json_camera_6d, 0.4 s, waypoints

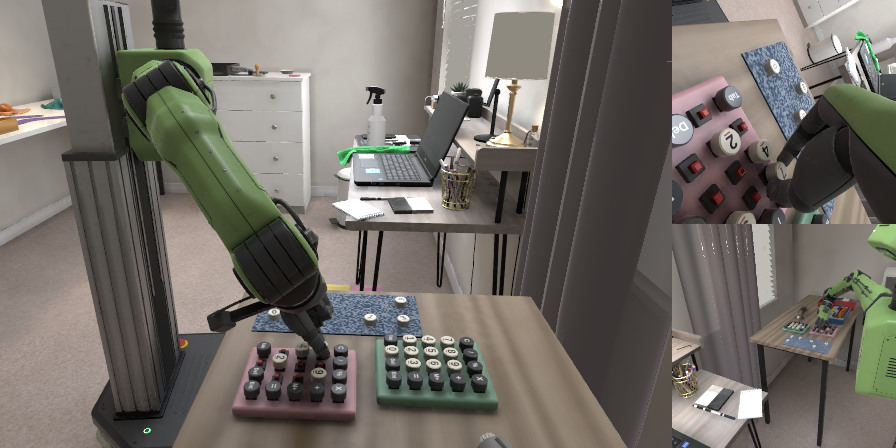R -22 166 652, 39 82 42, -21 -36 91, 6, tips 14 33 124, 15 63 126, 7 44 67, -10 41 59. Base. Camera 434, 1 -93 -37
{"arm": {"position": [-0.022, 0.166, 0.652], "rotation": [-0.898, 0.440, -0.034, -0.212, -0.363, 0.907], "gripper": 0.006, "thumb": [0.014, 0.033, 0.124], "index": [0.015, 0.063, 0.126], "middle": [0.007, 0.044, 0.067], "ring": [-0.010, 0.041, 0.059]}, "base": [0.000, 0.000, 0.000]}

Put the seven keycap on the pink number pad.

{"arm": {"position": [-0.022, 0.168, 0.653], "rotation": [-0.897, 0.440, -0.035, -0.213, -0.362, 0.908], "gripper": 0.000, "thumb": [0.016, 0.038, 0.123], "index": [0.016, 0.057, 0.124], "middle": [0.007, 0.044, 0.067], "ring": [-0.010, 0.042, 0.058]}, "base": [0.000, 0.000, 0.000]}
